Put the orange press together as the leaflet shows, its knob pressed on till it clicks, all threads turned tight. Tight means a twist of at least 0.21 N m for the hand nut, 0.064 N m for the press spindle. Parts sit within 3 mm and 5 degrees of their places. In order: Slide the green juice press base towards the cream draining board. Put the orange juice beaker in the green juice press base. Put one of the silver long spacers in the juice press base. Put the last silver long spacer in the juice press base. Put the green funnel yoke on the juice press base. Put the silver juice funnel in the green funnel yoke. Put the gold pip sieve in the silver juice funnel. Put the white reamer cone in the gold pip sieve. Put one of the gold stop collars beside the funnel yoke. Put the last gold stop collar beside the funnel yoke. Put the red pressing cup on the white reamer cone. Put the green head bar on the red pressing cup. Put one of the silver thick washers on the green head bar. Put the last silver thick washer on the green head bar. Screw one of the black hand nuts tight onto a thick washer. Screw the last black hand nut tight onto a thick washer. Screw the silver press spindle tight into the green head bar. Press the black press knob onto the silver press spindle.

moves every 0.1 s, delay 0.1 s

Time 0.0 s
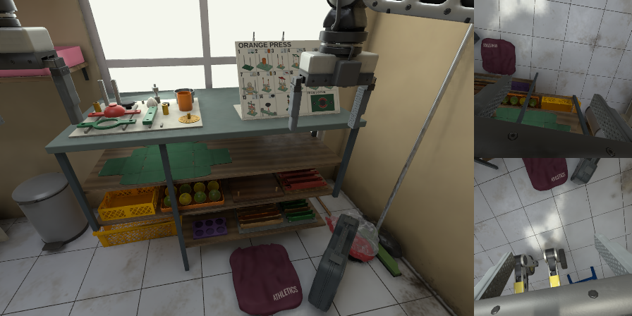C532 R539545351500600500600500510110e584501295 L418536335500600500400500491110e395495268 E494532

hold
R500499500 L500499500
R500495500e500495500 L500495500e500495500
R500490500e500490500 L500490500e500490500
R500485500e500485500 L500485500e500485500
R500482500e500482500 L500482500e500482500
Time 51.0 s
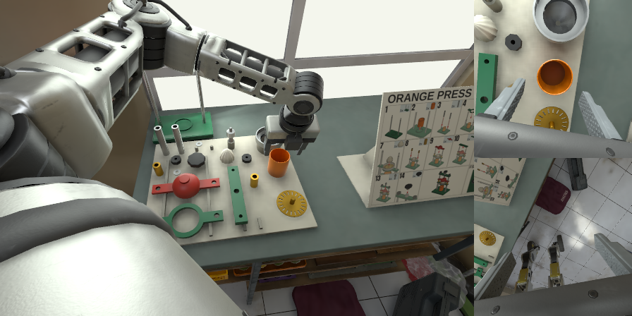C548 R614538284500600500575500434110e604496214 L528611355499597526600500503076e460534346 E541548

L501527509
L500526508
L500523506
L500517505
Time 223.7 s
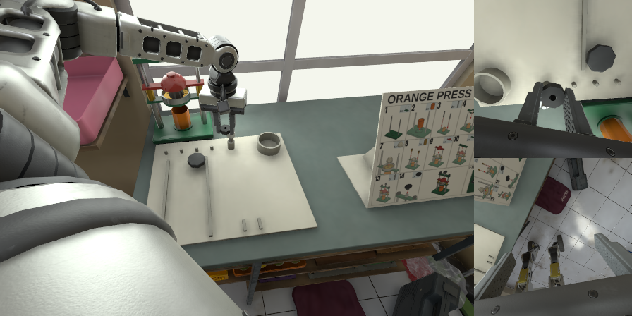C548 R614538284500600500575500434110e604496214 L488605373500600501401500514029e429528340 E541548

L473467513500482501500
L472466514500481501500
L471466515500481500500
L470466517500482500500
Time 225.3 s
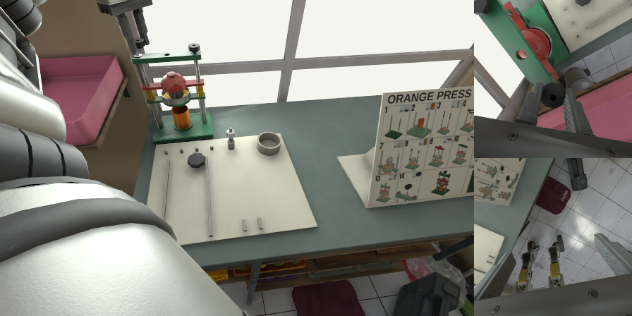C548 R614538284500600500575500434110e604496214 L432560405501600499444500417029e420519334 E541548

L484499510501492501500
L492500505
L498500502500499500500
hold
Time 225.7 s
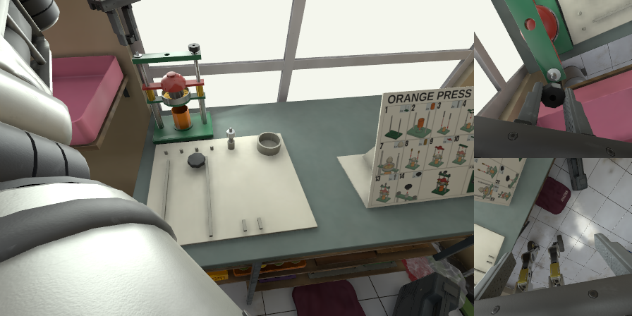C548 R614538284500600500575500434110e604496214 L426559408500600500452500412029e425518337 E541548

hold
L506504497
L510508495
L507510496
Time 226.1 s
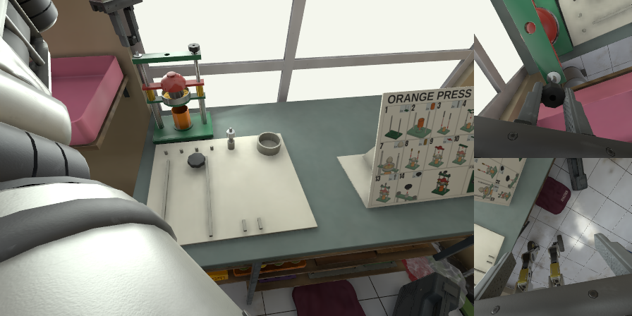C548 R614538284500600500575500434110e604496214 L428561408500600500452500412029e425518337 E541548

L502510499
L500510500
L500509500
L500506500
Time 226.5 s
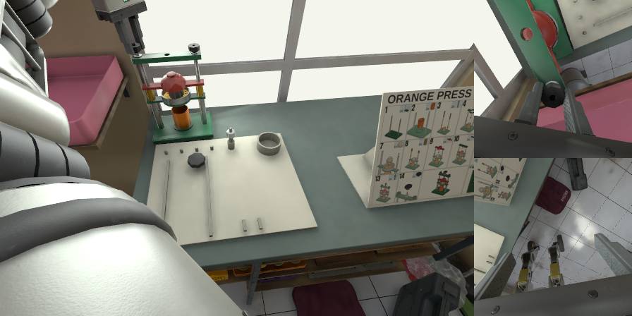C548 R614538284500600500575500434110e604496214 L429565407500600500452500412029e422520336 E541548

hold
hold
L500501500500523500500
L500501500500545500500
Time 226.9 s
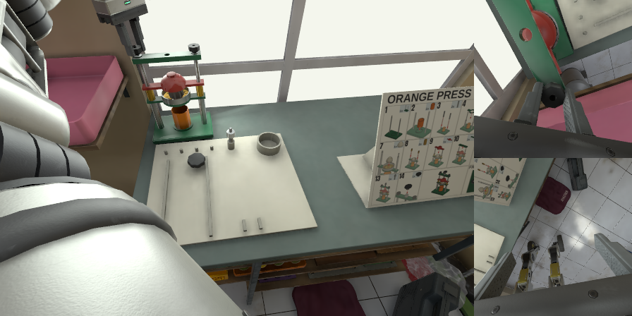C548 R614538284500600500575500434110e604496214 L429566407500600500449500414029e422521336 E541548

L500501500500554500500
L500501500500555500500e500498500
L500501501500555500500
L500501501500554500500
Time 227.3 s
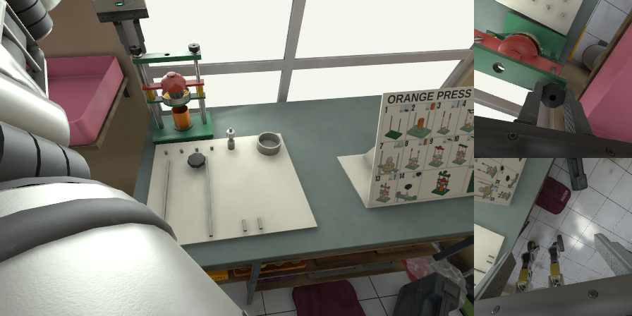C548 R614538284500600500575500434110e604496214 L429566407500600500401500487029e422521336 E541548

L500501501500554500500
L500501501500554500500
L501501501501555500500
L501501501501555500500e498498499
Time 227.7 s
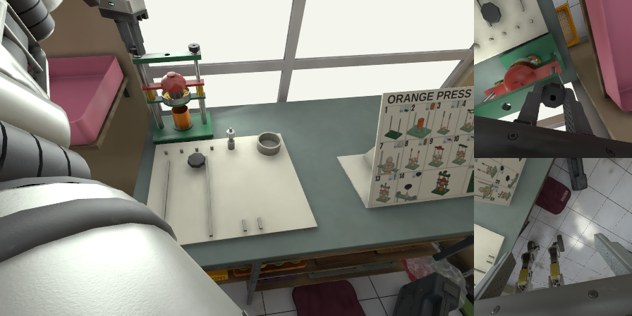C548 R614538284500600500575500434110e604496214 L429566407500600500416500555029e422521336 E541548

L501501500500554500500
L501501500500554500500
L501501500500555500500
L501501500500555500500
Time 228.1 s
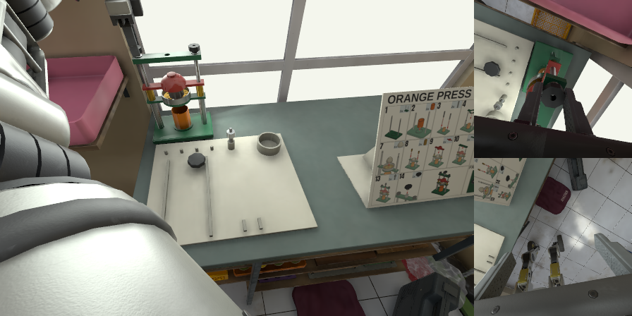C548 R614538284500600500575500434110e604496214 L429566407500600500483500599029e422521336 E541548

L501501500500554500500
L501501500500554500500e499498498
L501501500500555500500
L501501500500555500500
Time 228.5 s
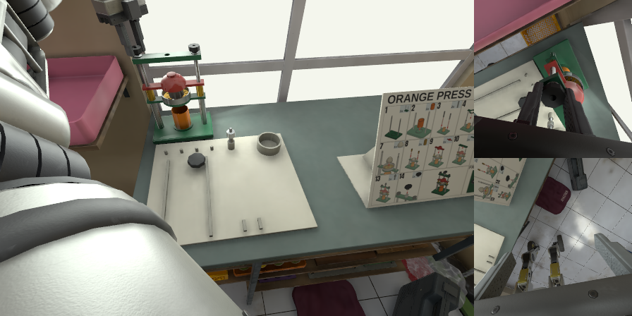C548 R614538284500600500575500434110e604496214 L429566407500600500560500580029e422521336 E541548

L501501499500554500500
L501501499500550500500
L501501499500532500500
L501501499500512500500
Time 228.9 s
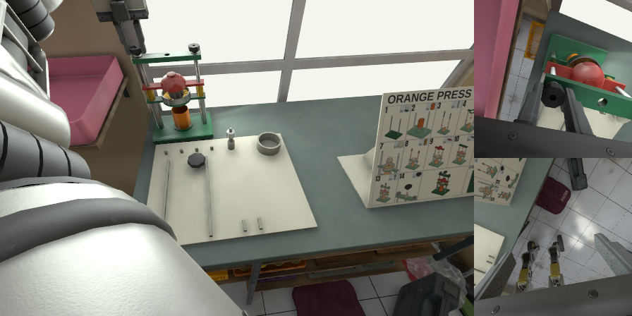C548 R614538284500600500575500434110e604496214 L429566407500600500599500517029e422521336 E541548

hold
hold
L500501499500499500510
L501501499500495500500
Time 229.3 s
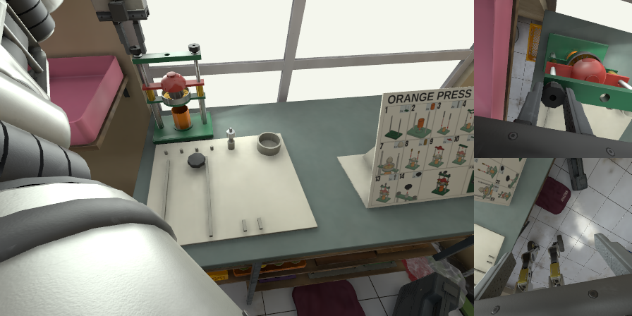C548 R614538284500600500575500434110e604496214 L429566407500600500599500512031e422522336 E541548

L500500500500476500500
L500500500500456500500e500497499
L500500500500446500500
L500499500500445500500
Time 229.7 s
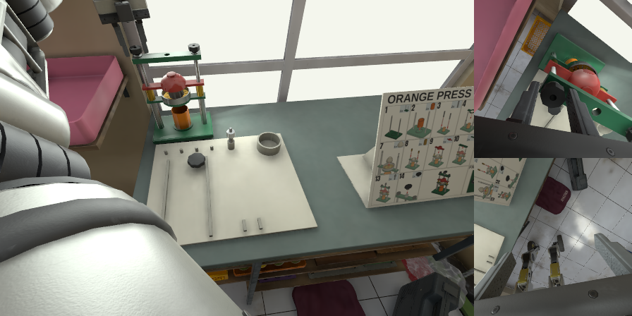C548 R614538284500600500575500434110e604496214 L429566407500600500584500554039e422521336 E541548

L500500500500444500500
L500500500500444500500
L500500500500444500500e500498499
L500500500500445500500
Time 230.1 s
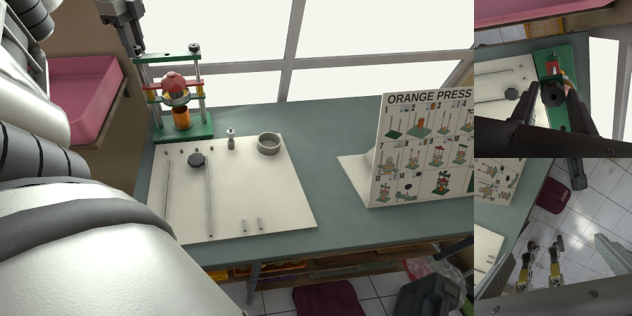C548 R614538284500600500575500434110e604496214 L429566407500600500516500599039e422522336 E541548

L500500500500445500500
L500500500500444500500
L500500500500444500500
L500500500500445500500e500497499
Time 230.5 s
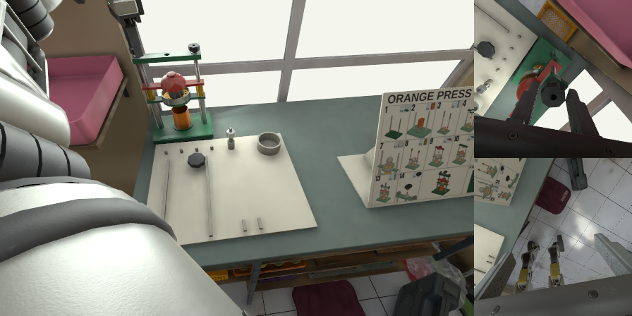C548 R614538284500600500575500434110e604496214 L429566407500600500437500578039e422521336 E541548

L500500500500445500500
L500500500500444500500
L500501500500444500500
L500500500500444500500
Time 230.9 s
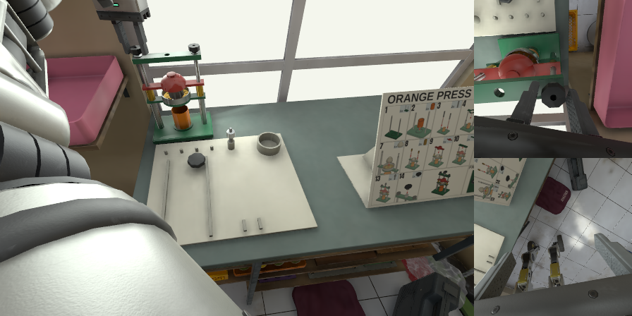C548 R614538284500600500575500434110e604496214 L429566407500600500400500505039e422521336 E541548

L500500500500444500500
L500500500500445500500e500498499
L500500500500445500500
L500499500501444500500
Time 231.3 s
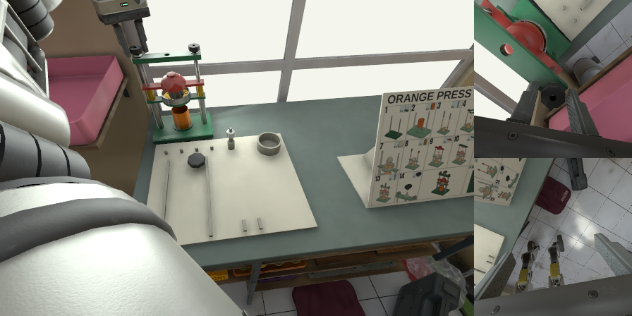C548 R614538284500600500575500434110e604496214 L429566407500600500429500429039e422521336 E541548

L500500500500444500500
L500500500500445500500
L500500500500445500500e500497499
L500500500500444500500
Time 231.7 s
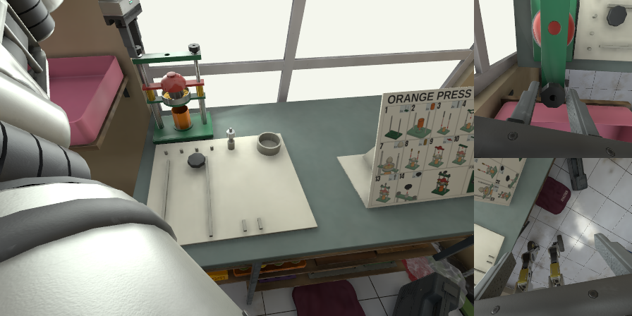C548 R614538284500600500575500434110e604496214 L429566407500600500505500400039e422521336 E541548

L500500500501444500500
L500501500500448500500
L499500500500465499500
L500500500500484500480
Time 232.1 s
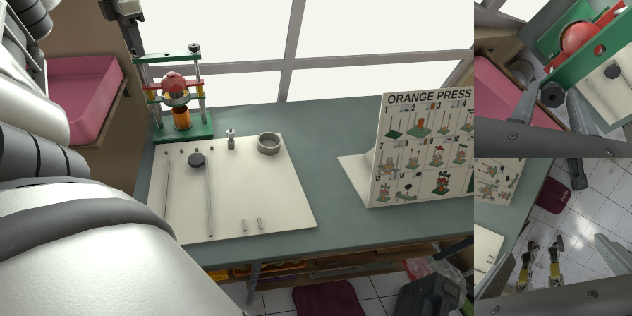C548 R614538284500600500575500434110e604496214 L429566407500600500574500433039e422521336 E541548

hold
L500500500500503500500
L500500500500523500500
L500500500500544500500e500497499
